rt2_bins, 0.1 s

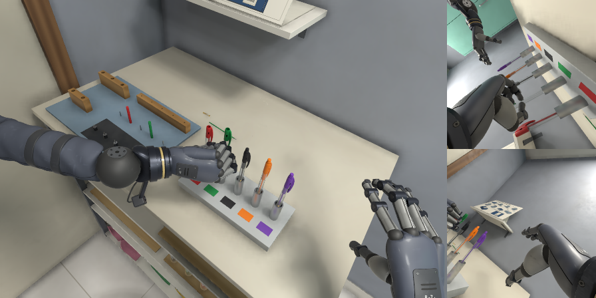R 542 -253 180, 67 60 -43, 32 29 90, 96, tips 15 -12 123, 21 106 124, 4 106 125, -13 107 122, -28 104 102. L 550 30 132, 99 7 -15, -7 100 2, 0, tips 18 -36 106, 19 -55 108, 6 -44 65, -10 -43 58, -22 -41 53. Base. Camera 214 -182 553, 58 38 -72, 61 -79 8

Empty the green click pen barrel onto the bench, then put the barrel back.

0 128 128 128 128 128 128 0 128 128 128 128 128 128 128 128 128 128 128 128 128 128 128 128 128 123 128 128 128 255 128 128 128 128 128 128 128 128 128 128 128 128 128 128 128 128 128 128
